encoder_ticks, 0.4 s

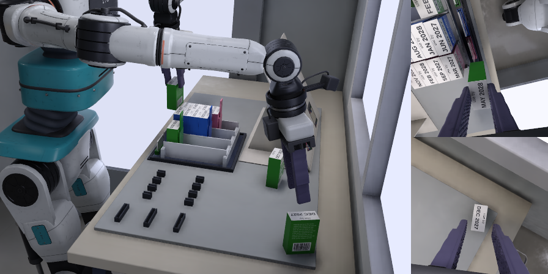R joints 97 41 -103 50 -78 73 -9, 655 -388 153, 23 7 -97, 29 -96 0, 44. L joints 102 22 -98 127 98 -100 3, 304 131 162, 6 33 -94, -98 19 0, 29. Torso joints 389. Base. Camera 584 -1228 632, -12 90 -42, 99 15 5
3150,2513,872,2617,1158,2875,1943,44,3212,2296,932,3494,3165,909,2083,29,389,0,0,2048

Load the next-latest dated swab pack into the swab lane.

3151,2513,872,2617,1159,2876,1943,44,3228,2023,927,3246,3237,923,2154,28,388,0,0,2048
